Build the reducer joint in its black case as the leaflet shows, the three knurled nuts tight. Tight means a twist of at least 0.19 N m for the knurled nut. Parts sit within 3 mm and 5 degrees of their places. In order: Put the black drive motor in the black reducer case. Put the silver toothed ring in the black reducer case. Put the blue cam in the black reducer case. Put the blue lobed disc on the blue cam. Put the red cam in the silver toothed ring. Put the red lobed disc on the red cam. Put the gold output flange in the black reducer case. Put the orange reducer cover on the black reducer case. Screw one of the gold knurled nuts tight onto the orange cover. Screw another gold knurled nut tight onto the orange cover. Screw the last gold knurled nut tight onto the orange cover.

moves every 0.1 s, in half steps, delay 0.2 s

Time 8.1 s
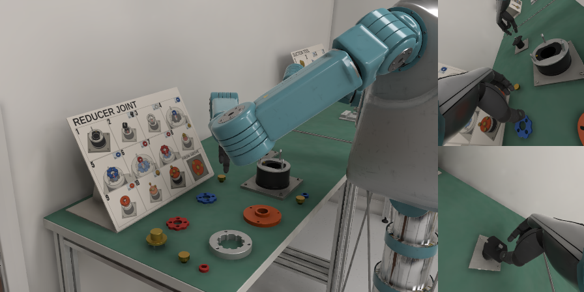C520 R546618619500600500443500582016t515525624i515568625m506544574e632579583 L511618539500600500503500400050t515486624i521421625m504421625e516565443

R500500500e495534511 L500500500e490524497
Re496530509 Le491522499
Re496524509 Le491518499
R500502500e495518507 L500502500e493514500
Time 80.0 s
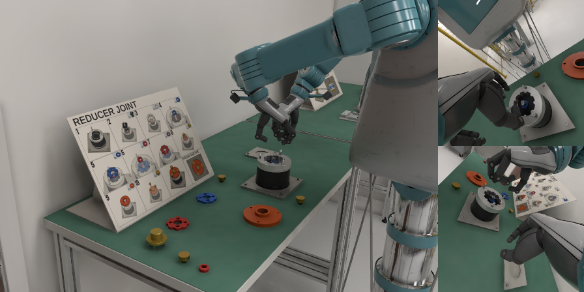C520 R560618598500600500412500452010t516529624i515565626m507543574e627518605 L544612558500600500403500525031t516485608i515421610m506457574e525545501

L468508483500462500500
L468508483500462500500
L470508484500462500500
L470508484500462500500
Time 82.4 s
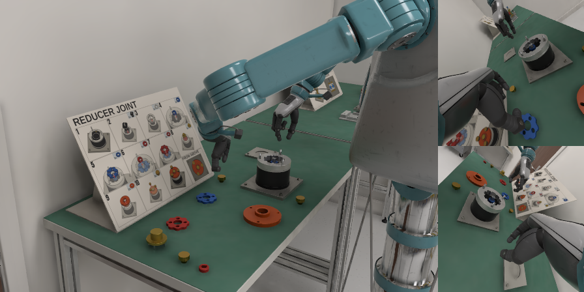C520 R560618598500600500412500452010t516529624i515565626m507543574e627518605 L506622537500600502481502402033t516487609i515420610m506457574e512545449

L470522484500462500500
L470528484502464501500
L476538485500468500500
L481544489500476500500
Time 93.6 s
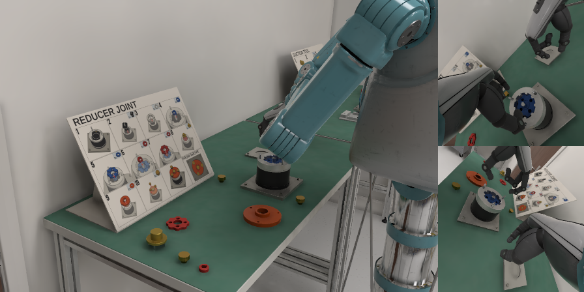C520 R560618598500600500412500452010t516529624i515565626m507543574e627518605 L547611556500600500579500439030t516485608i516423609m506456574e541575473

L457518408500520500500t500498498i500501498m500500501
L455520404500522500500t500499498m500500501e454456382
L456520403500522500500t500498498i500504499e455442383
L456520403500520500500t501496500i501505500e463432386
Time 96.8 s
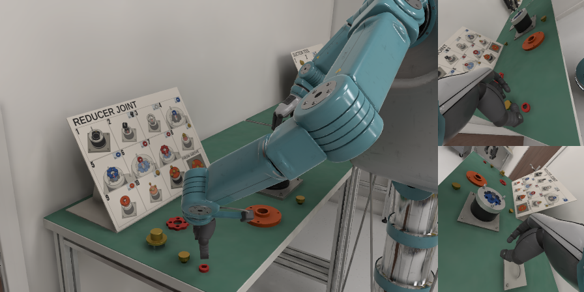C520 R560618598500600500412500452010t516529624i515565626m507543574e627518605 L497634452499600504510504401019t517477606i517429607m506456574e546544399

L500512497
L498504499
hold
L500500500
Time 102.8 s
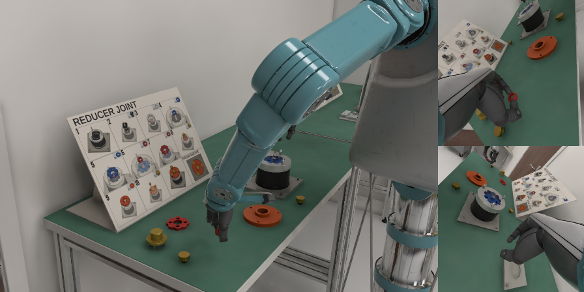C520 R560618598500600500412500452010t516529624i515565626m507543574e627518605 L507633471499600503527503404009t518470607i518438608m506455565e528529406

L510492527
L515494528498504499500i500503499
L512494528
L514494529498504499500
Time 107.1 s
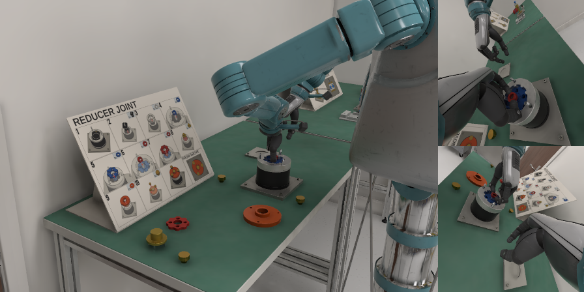C520 R560618598500600500412500452010t516529624i515565626m507543574e627518605 L546623558501600503491503400008t518470606i518438608m506456566e515550471

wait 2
L500504500
L500506500
Lt500499500i500501500
Lt500501500i500499500
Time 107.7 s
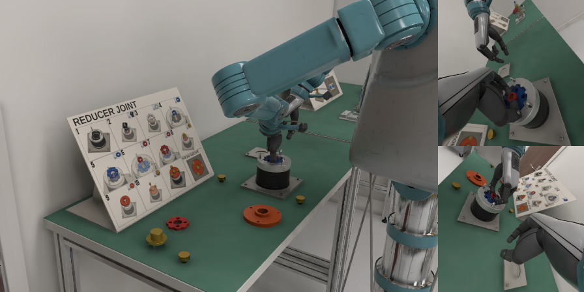C520 R560618598500600500412500452010t516529624i515565626m507543574e627518605 L546624558501600503491503400008t518470606i518438608m506456566e515550471

Lt500502500i500499500
Lt500503500i500498499
Lt500503500i500498499
Li500498500
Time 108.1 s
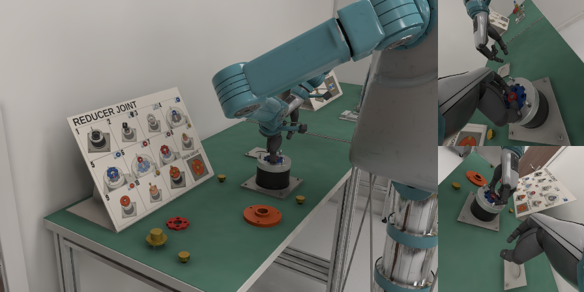C520 R560618598500600500412500452010t516529624i515565626m507543574e627518605 L546624558501600503491503400011t518472607i518436608m506456566e515550471

Lt500502500
Lt499502500
hold
L500500500
L500492500
L500480500
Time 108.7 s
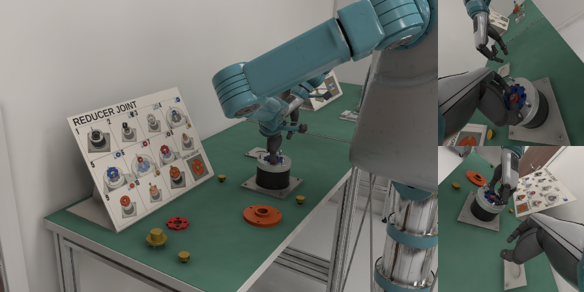C520 R560618598500600500412500452010t516529624i515565626m507543574e627518605 L546624558501600503491503400015t517475606i518434608m506456566e515550471

L500462500t500498500i499499500m500500503
L500452500497500500500i500499500m500500505
L500450500496500502500m500500506
L502454501496500502500
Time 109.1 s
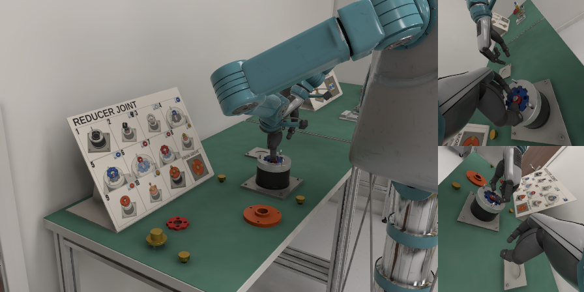C520 R560618598500600500412500452010t516529624i515565626m507543574e627518605 L546618558501600503491503400015t517474606i517433608m506456568e513547471

L502472501m500500503
L500490500
L499498502
hold
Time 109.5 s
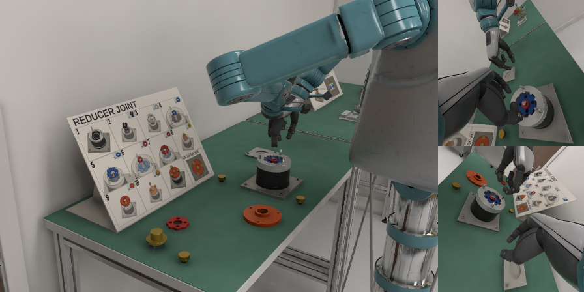C520 R560618598500600500412500452010t516529624i515565626m507543574e627518605 L547611558500600500491500400014t517473606i518433608m506457574e512544471

hold
L500500500
L498500496t500503500i499497499
L489504488500496500500t500508500i499492499
L476508475500494500500t499512503i498488502e493492475
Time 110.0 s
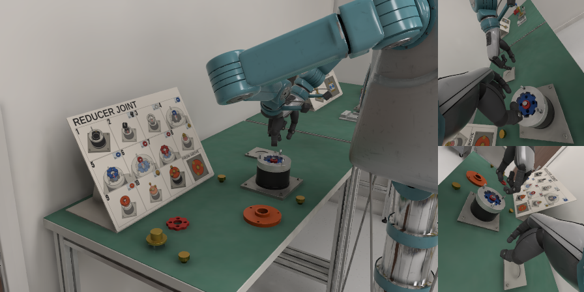C520 R560618598500600500412500452010t516529624i515565626m507543574e627518605 L546610558500600501491500400014t517473606i518433608m506457574e512544471

L451516455500490500500
L432522437500484500500
L423526426500482500500
L421526425500482500500t499501500
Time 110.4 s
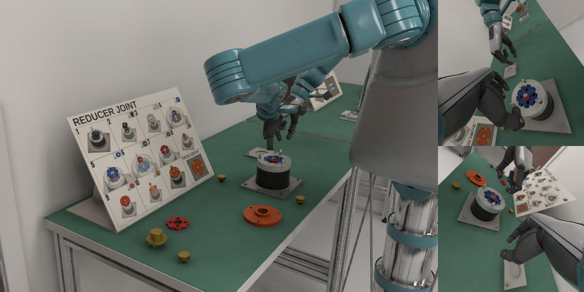C520 R560618598500600500412500452010t516529624i515565626m507543574e627518605 L539613552500600501497501400031t516485609i516421610m506457574e510542461

L421526425500482500500
L421526425502480501500
L419528423502480501500e504478439
L419528423500482500500e505476447
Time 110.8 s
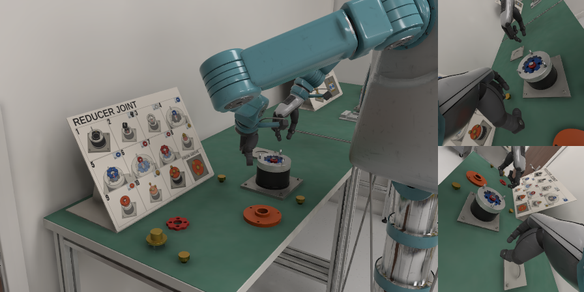C520 R560618598500600500412500452010t516529624i515565626m507543574e627518605 L522618536500600501511501401033t515486609i515420610m506457574e510539445

L418526425500482500500e508480454
L419528423500482500500
L419528423500482500500
L421526425502482501500
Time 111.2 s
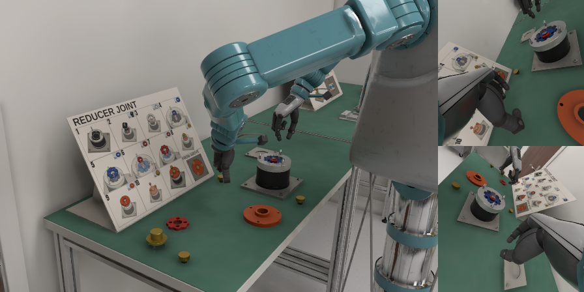C520 R560618598500600500412500452010t516529624i515565626m507543574e627518605 L505624520499600502524502403033t515486609i515420610m506457574e512535435

L421524427502480501500
L426524431500482500500
L440524443500486500500
L457526460499490502500
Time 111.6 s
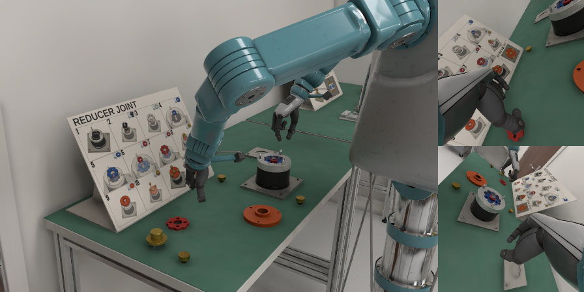C520 R560618598500600500412500452010t516529624i515565626m507543574e627518605 L488630504499600502537502407033t515486609i515420610m506457574e513533430

L475530477499494502500
L486530488
L493520495
L498508499500500500500
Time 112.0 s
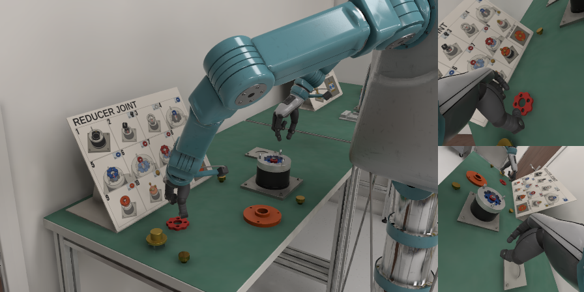C520 R560618598500600500412500452010t516529624i515565626m507543574e627518605 L480636496499600502543502410033t515486609i515420610m506457574e513534432

L500502500
hold
hold
hold
hold
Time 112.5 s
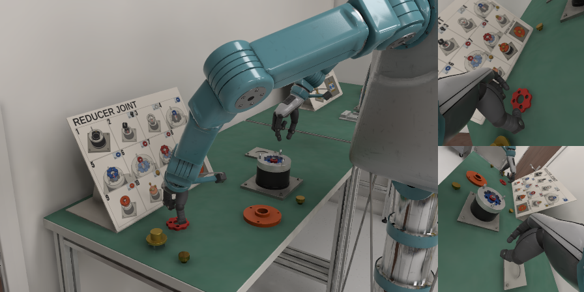C520 R560618598500600500412500452010t516529624i515565626m507543574e627518605 L480637496499600502543503410033t515486609i515420610m506457574e513535433

hold
L502508504
L504518508
L506526509500498500500
L504526505
L502522501
L500516500
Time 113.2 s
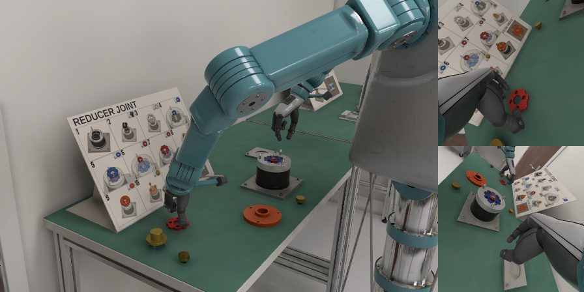C520 R560618598500600500412500452010t516529624i515565626m507543574e627518605 L481641497499600502544502410033t515486609i515420610m506457574e514540434

hold
L500504500t501497498i501502498
L500504500t501495498i501505498
L500506500t501495498
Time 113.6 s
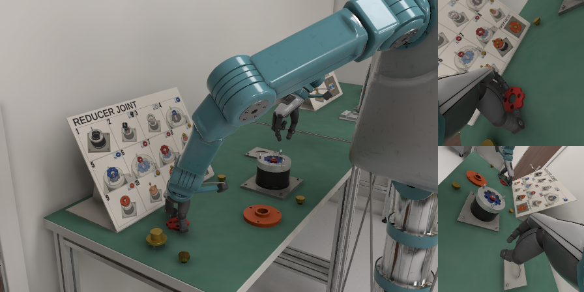C520 R560618598500600500412500452010t516529624i515565626m507543574e627518605 L481644497499600502544503410033t515486609i515420610m506457574e514542435

L500506500t500499500i500501500
L500506500t500497500i500503500m500500498
L500506500t500496500i500505499m500500497
Lt500495500m500500497
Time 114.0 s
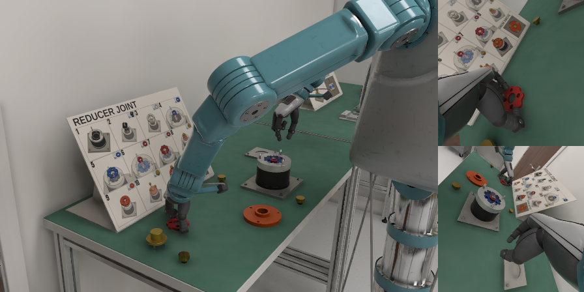C520 R560618598500600500412500452010t516529624i515565626m507543574e627518605 L481645497499600502544503410030t516484608i516422608m506456574e514542436

L500498500t500494500i501506499m500500497
L500492500m500500497
L498484499t500494499m500500497
L500476500
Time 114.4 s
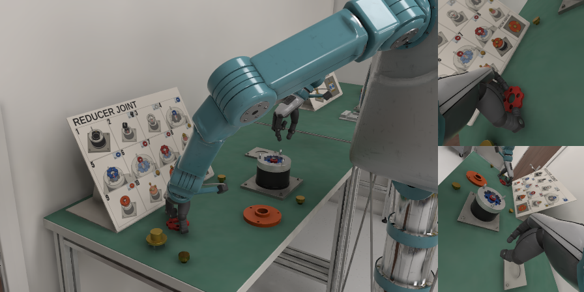C520 R560618598500600500412500452010t516529624i515565626m507543574e627518605 L481644498499600502544502410030t516484608i516422608m506456570e514542435

L500470500m500500497
L500466500
L500476500m500500497
L500490500
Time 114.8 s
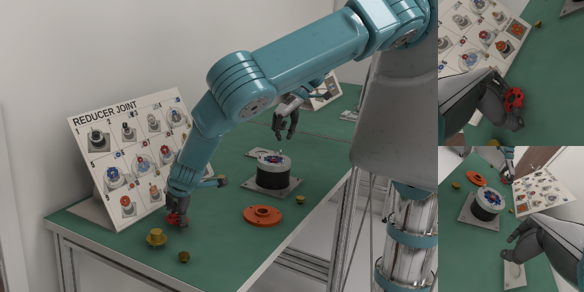C520 R560618598500600500412500452010t516529624i515565626m507543574e627518605 L481639498499600502544503410029t516484608i516422609m506456567e514537432

L500498500m500499498
hold
hold
L510496510500504500500
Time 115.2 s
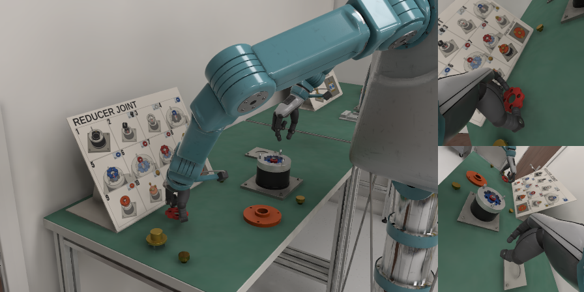C520 R560618598500600500412500452010t516529624i515565626m507543574e627518605 L481637497499600502544503410030t516484608i516422609m506456564e513536432

L524490522501508498500
L539482538501512498500
L554478548501514498500
L561476555502516497500
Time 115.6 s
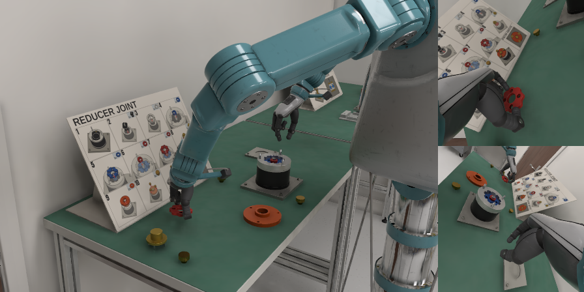C520 R560618598500600500412500452010t516529624i515565626m507543574e627518605 L485635502499600503539503408030t516484608i516422609m506455563e513536432

L563474557502518497500
L563472559504518498500
L563474559502518497500
L563476557502518497500e489500529
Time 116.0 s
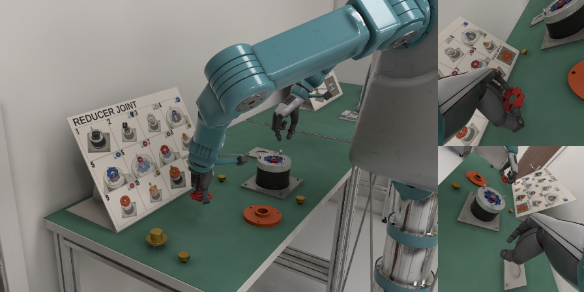C520 R560618598500600500412500452010t516529624i515565626m507543574e627518605 L500629515502600504526504404030t516484608i516422609m506455563e513537433

L563476557502518497500
L563474557502518497500
L562474558502518497500
L562474558501518496500
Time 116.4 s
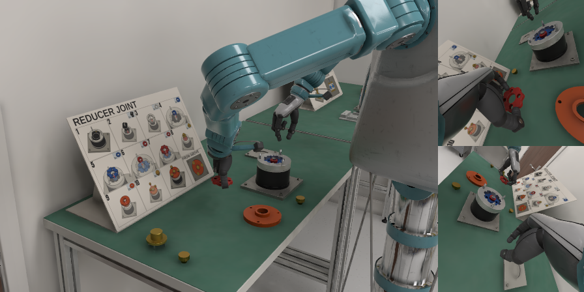C520 R560618598500600500412500452010t516529624i515565626m507543574e627518605 L512624526504600505515505401030t516484608i516422609m506455563e511537439

L562474558501518496500
L563474557502518497500
L563474557502518497500
L562474558502518497500
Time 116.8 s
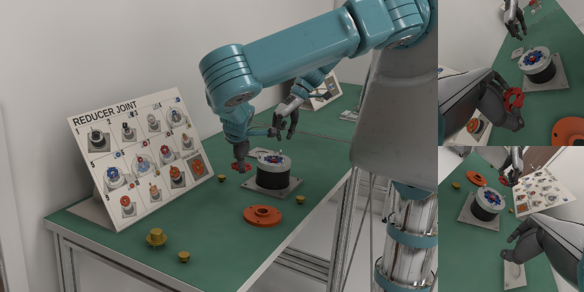C520 R560618598500600500412500452010t516529624i515565626m507543574e627518605 L525619538507600505502505400030t516484608i516422609m506455563e510539448

L562476558500518497500
L560478557500518497500e497498564
L558484553502516497500e499498563
L546498542502514497500e505504552
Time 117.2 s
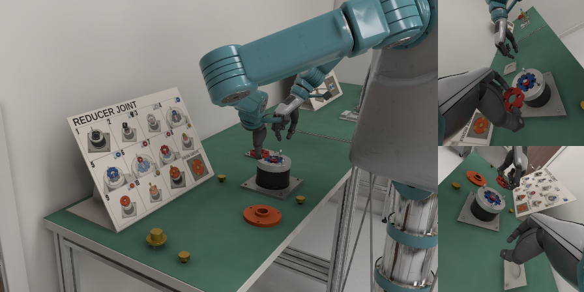C520 R560618598500600500412500452010t516529624i515565626m507543574e627518605 L539613550510599505489506401030t516484608i516422609m506455563e509539461

L532510530501510498500
L521522519500506500500
L514530512500504500500
L507532505
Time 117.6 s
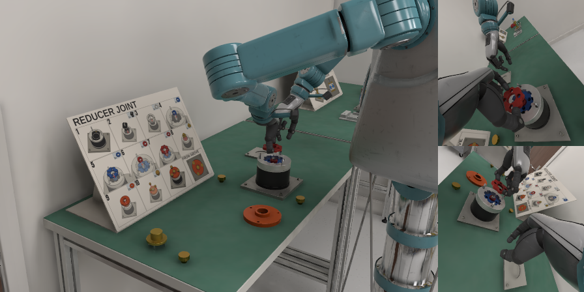C520 R560618598500600500412500452010t516529624i515565626m507543574e627518605 L546615557511599504481507402030t516484608i516422609m506455563e510541470

L502528501
L500518500
L500508500
hold
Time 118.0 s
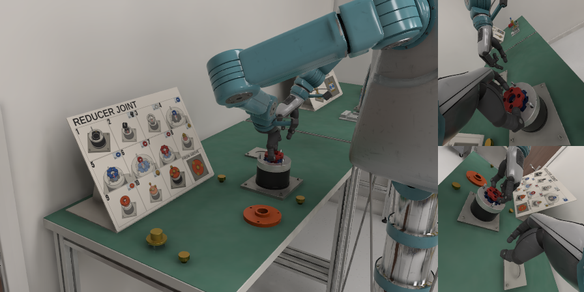C520 R560618598500600500412500452010t516529624i515565626m507543574e627518605 L547621558512599504480507402030t516484608i516422609m506455563e512544472

hold
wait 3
L500502500500500497500
L500506500
L500508500
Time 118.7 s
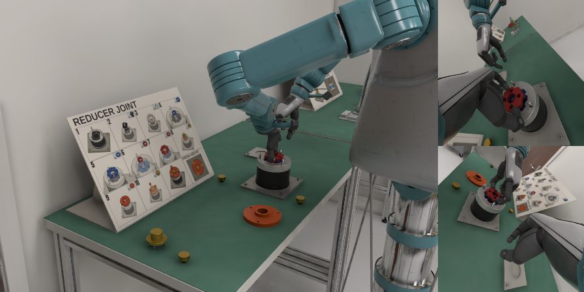C520 R560618598500600500412500452010t516529624i515565626m507543574e627518605 L547621558512599504480507402030t516484608i516422609m506455563e512544472

L500508500
L500504500
hold
hold
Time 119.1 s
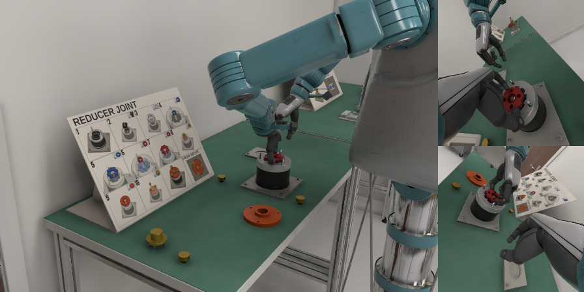C520 R560618598500600500412500452010t516529624i515565626m507543574e627518605 L547623558513599504480507402030t516484608i516422609m506455563e512545472

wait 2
L500496500t500497499i500503499
L500494500t501500500i500501500
L500494500t500501502i500499502
L500496500t499502502i500498503
L500492500t499502503i500497503m500500502
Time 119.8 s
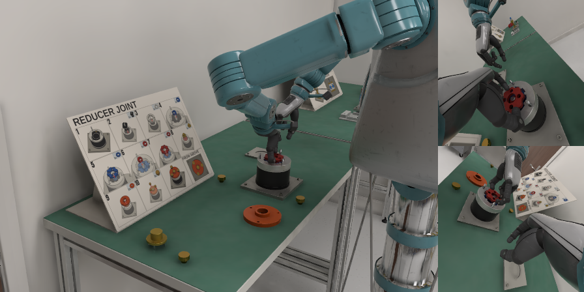C520 R560618598500600500412500452010t516529624i515565626m507543574e627518605 L547622558513599504480507402030t516484608i516422609m506455563e512544472

L500484500t499502502i499498502m500501505
L500480500499500502500t500502501m500501507
L502478501498498506500m500501507
L502470501496500512500m500500505
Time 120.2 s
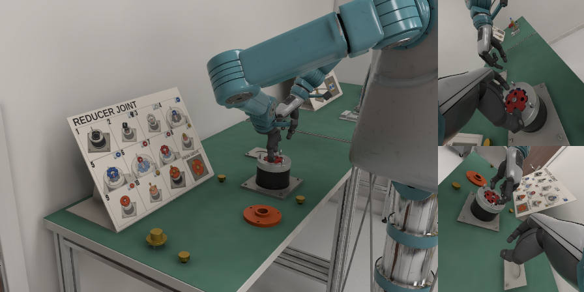C520 R560618598500600500412500452010t516529624i515565626m507543574e627518605 L547619558513599504480507402034t515486611i515419612m506456567e512543471

L504462501494500515500m500500503
L502466501494500515500
L502476501496498512500m500500501
L502488501
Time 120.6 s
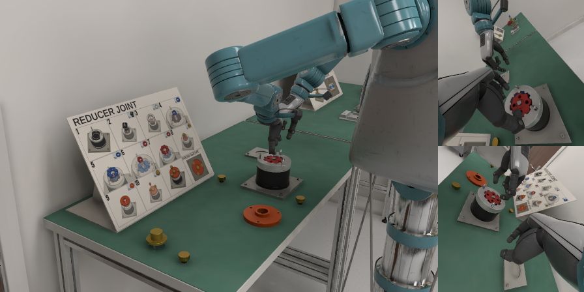C520 R560618598500600500412500452010t516529624i515565626m507543574e627518605 L548613558504600501480502402035t515487611i515419612m506457573e511541472

hold
hold
L500500500
hold
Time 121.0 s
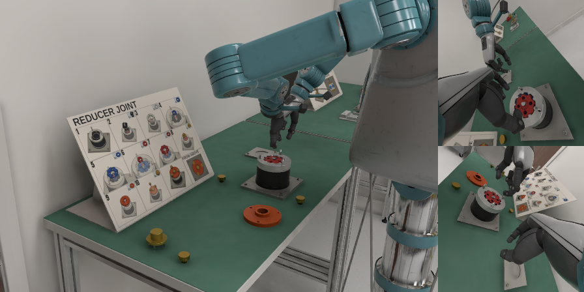C520 R560618598500600500412500452010t516529624i515565626m507543574e627518605 L548610558500600500481500402035t515488611i515419613m506457574e511541473

hold
Lt500501501i500498501m500500501
Lt501505506i501493507m499499511
Lt503513511i503484512m499486535
Lt498519510i505481509m499463546
Lt498518505i507486503m501443535
Lt502511501m501452515
Lt500504500i504497500m501474502
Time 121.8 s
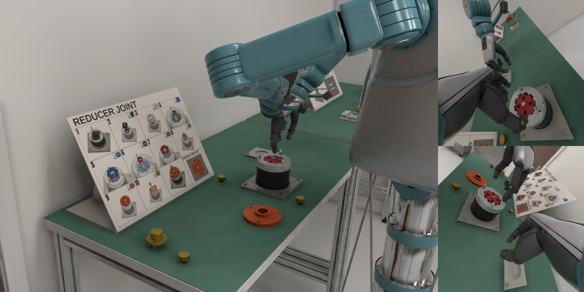C520 R560618598500600500412500452010t516529624i515565626m507543574e627518605 L548610558500600500481500402074t516504623i519398624m505433619e511541473

Lt499502500m501490499
hold
hold
L497488498t500494501i500506501m500506500
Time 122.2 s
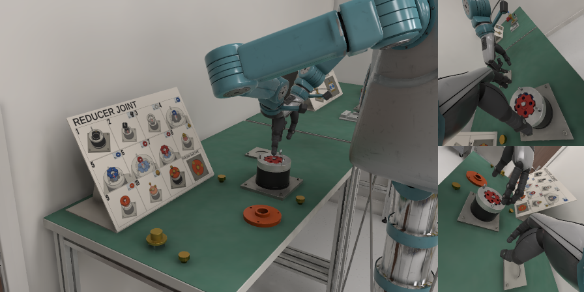C520 R560618598500600500412500452010t516529624i515565626m507543574e627518605 L548610558500600500481500402096t515512623i524393624m506395625e511541473

L491476491t500489501i500511501m500512500
L475478473500502500500t500487501i500512500m500513500
L457492453t500489501i500512500m500512500
L440504436i500513500m500512500e484468432
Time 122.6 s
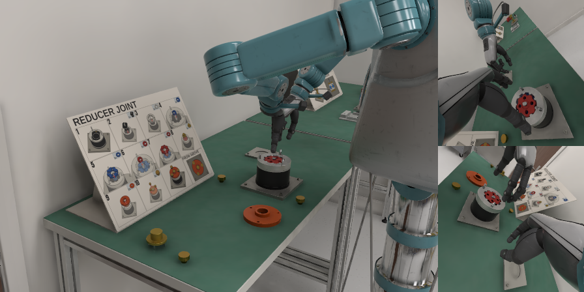C520 R560618598500600500412500452010t516529624i515565626m507543574e627518605 L545607556500600500480500402083t515503625i524405625m507405625e509538469

L433512425t500495498i500513500m500512500
L428514422500502500500t500491499i500512500m500512500
L429516420t500489500i500505500m500505500
L426516421t500489500i500504500m500504500
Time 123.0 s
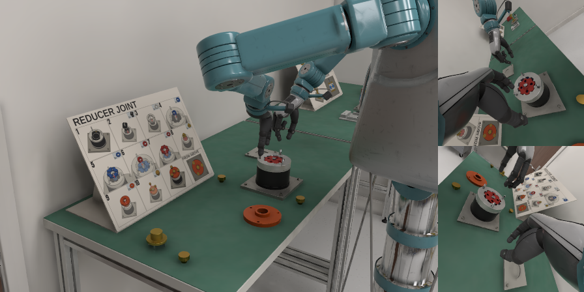C520 R560618598500600500412500452010t516529624i515565626m507543574e627518605 L531609541500600501479501402057t515493624i524421625m506420625e507532454

L426516421t500497500
L428514422498502499500
L429516420t500501500i499500500
L428516422t500496500i500502500m500502500
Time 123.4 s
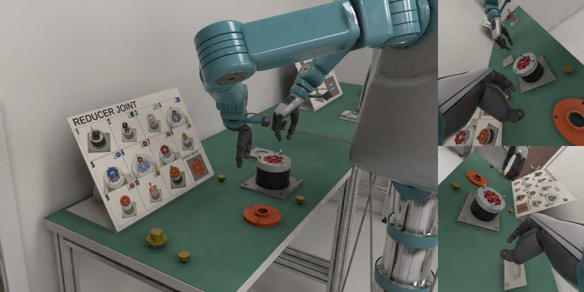C520 R560618598500600500412500452010t516529624i515565626m507543574e627518605 L516612524500600500479500402046t515485624i524425625m506424625e508526440

L428516422499502502500t500498500i500500501m500501500
L428516422t500498500i500501500m500501500
L431516422500502500500t500499500i500499500m500499500
L431516422
